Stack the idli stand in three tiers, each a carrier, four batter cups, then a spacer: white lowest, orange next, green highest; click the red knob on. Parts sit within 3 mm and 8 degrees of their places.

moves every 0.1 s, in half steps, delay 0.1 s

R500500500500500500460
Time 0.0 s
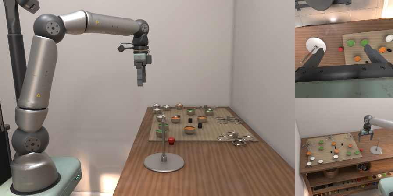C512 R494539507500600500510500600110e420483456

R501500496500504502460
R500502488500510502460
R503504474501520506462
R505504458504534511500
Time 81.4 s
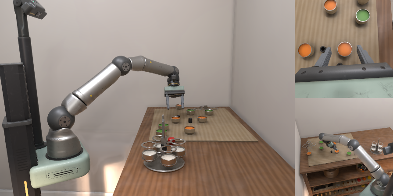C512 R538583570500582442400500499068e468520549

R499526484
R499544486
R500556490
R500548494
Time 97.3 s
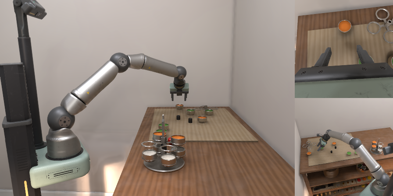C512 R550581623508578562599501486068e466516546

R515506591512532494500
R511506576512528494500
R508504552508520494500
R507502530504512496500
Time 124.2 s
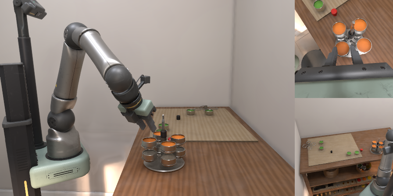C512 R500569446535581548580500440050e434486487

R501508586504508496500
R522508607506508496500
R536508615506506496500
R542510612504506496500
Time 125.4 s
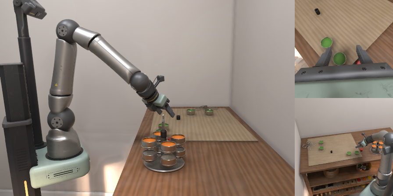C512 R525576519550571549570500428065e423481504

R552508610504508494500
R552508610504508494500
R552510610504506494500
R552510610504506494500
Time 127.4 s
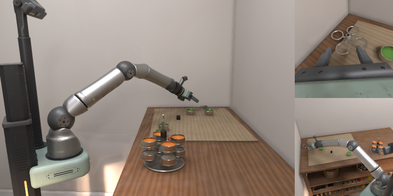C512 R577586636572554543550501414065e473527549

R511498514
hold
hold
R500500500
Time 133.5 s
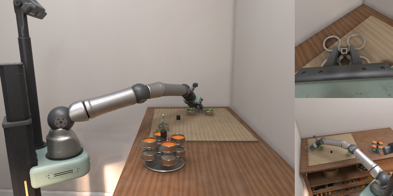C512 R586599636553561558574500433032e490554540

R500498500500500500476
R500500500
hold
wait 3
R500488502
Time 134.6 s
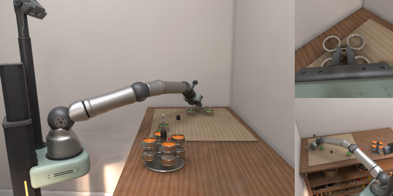C512 R586593635553561558574500433015e489551538

R463454407500496500500
R460464392
R456470388500496502500
R456470388
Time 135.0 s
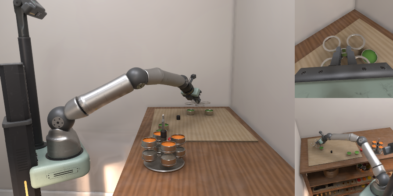C512 R579582616553561559575500434015e487531516

R458470388500496500500
R456470390500496500500e458454396
R456472388500496502500e454464396
R456470388
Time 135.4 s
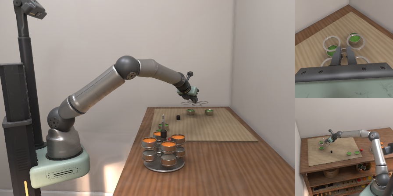C512 R569576591551561560576500435015e479518492

R458470388500496500500
R458470388
R460470386500496500500
R458470388
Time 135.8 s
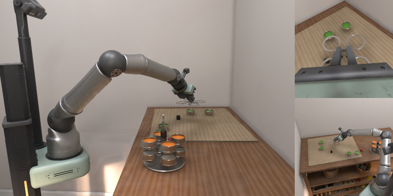C512 R559569566550562561578500437015e467513469

R458470388500496500500
R458470388502494500500
R460468386e431532411
R458468386500496500500
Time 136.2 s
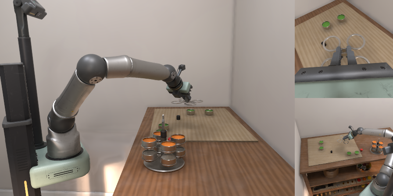C512 R550563541548562562579500439015e453518447

R458468388
R458470386502496500500
R458470386
R460468386500496500500
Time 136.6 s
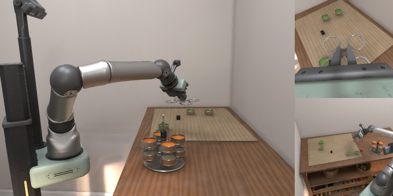C512 R540556516547562563581500441015e436525431

R458470388e446556452
R456474386
R456478382502496500500
R454482384
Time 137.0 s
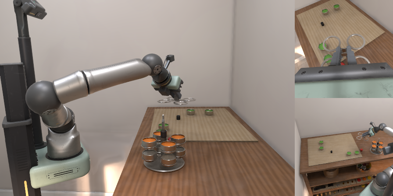C512 R530550491546562564582500442015e422536420

R454490384500496500500
R450496386
R452502388502496500500
R454508398
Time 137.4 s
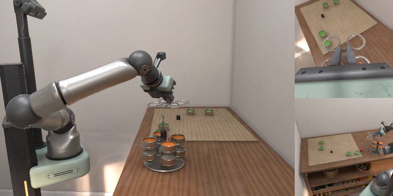C512 R520548466544562565583500445015e411544415

R461514415500498500500e464522493
R472512441
R483508465
R493504484
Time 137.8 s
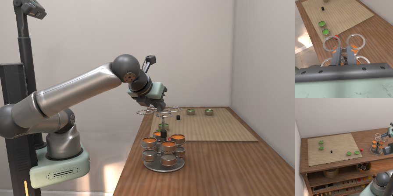C512 R511551448543562566584500446015e403550413

hold
hold
R506500510
R513500521
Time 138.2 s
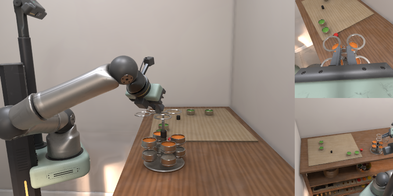C512 R510551446543562566584500446015e402551413

R519500531
R521502533
R513508523
R506512506
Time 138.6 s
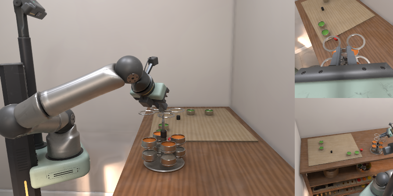C512 R514552452542562566584500446015e405550413

R500516500
R500518500
R500520500
R500526500
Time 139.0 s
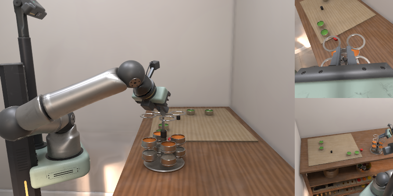C512 R515555453543562566584500446015e405551412

R500530500
R500534500
R498538498
R498540498
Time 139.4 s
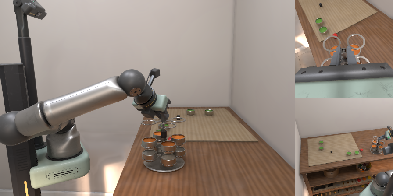C512 R515562453543562566584500446015e404555411

R500532500
R500520500500498500512
R500510500
hold
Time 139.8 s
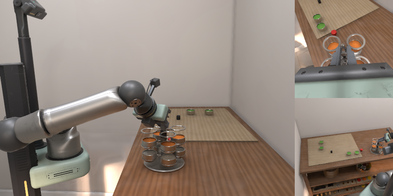C512 R515569453542561567584500446016e403559411

hold
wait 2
R498488498
R496472496
R494452494
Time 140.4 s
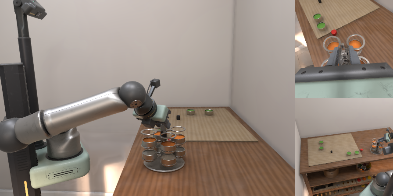C512 R515568453542561567585500447027e403559411

R496438496500502500540
R505442516500504500540
R516454543500508500533
R531468573500512500500
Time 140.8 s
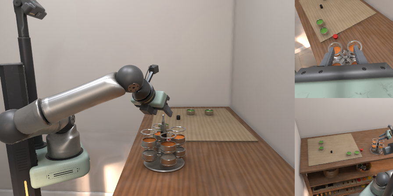C512 R514556453543561566584500445065e404552412

R541478596500516498500e519446517
R546488608500518498500e523442521
R546494610502518500500e531436527
R548498610502516500500e537428535
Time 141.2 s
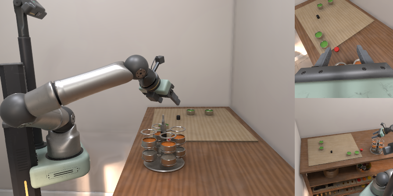C512 R523551473551561561577500436068e409541416

R546496610500518498500e540422546
R546496610500518498500e544416556
R546496610502516498500e547410570
R548498610502518498500e547404586
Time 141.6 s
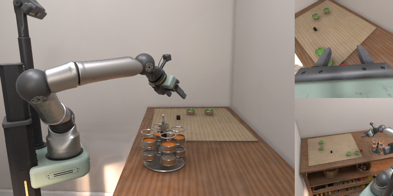C512 R533550498558561554568500427068e418523426

R546498608500518500500
R542496598500516500500
R535496581500514498500
R524496557500510498500
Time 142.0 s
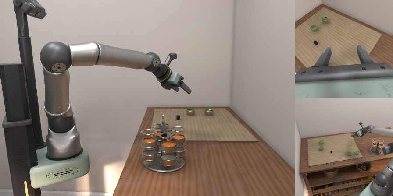C512 R543550521564561547558501419068e429504446

R515498535500506498500
R507498514
hold
R502500498
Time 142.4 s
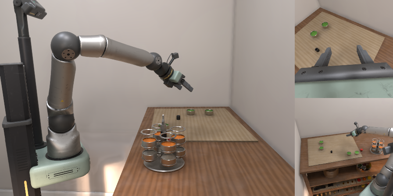C512 R547549530567560543554500416068e432497458

hold
hold
R502500500
R510498500502502500500
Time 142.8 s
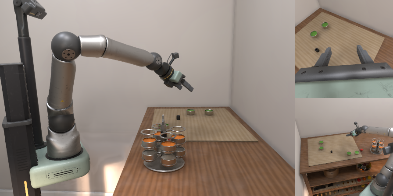C512 R547549530567560543554500416068e432497458

R520498499504504498500
R530498497506506496500
R542498498508508494500e526508505
R552498496508508494500e534512505
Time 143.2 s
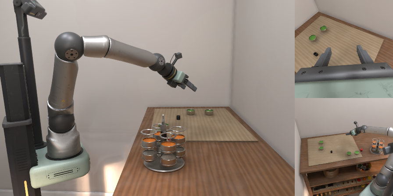C512 R553549530570557543551502414068e435497459

R558498496510508492500e538512509
R564498500512510490500e542512514
R570502503512510490500e547514520
R572506507512508490500e549514526
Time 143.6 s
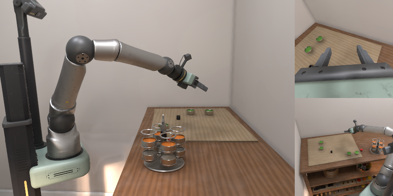C512 R566548530576549542545507411068e443501460

R574508513514506491500e553516532
R575512519514504491500e555518538
R573516527510502490500e556518546
R567518536508500490500
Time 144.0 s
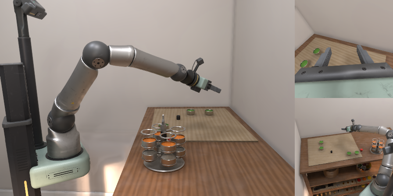C512 R583551533581539544543513410068e456505466

R560520546508496490500e554516560
R554522556506490492500e552522562
R548528562504488494500e549522572
R537530575500484496500e545522578
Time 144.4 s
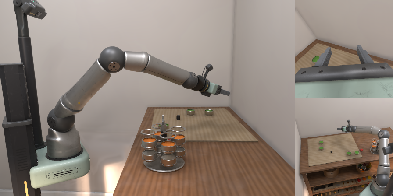C512 R596556544580532550548515414068e468510478

R527530581498482498500e541524576
R517530583496480500500e533524575
R507532588492478502500e527522577
R499534588490478504500e523522577
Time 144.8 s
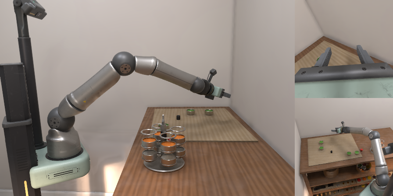C512 R601563563572532561561512422068e477515495

R491530586488480504500e515520573
R485530582486480505500e509518570
R481526575484482505500e505516568
R479524569484484505500e502516562
